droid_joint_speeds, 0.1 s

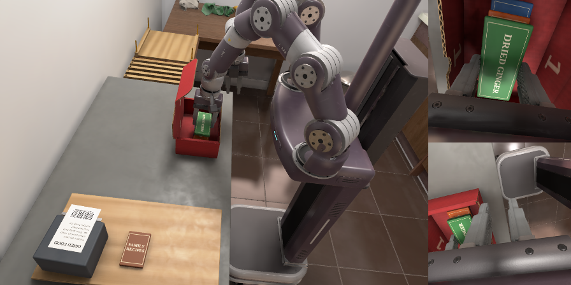R joints -4 19 -7 146 0 30 -86, 284 -173 1020, -13 -1 -99, -99 0 13, 28. L joints -41 37 14 101 -7 26 -43, 379 -71 933, 6 1 -100, 100 0 6, 55. Torso joints 757. Base. Camera 378 731 1636, -4 -71 -71, -99 -5 11

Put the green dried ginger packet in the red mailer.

[0.01, 0.01, 0.00, -0.01, 0.00, 0.00, -0.01, 0.70, 0.01, 0.09, 0.03, -0.05, -0.02, -0.07, 0.02, 0.42, 0.000, 0.000, 0.000, 0.00]
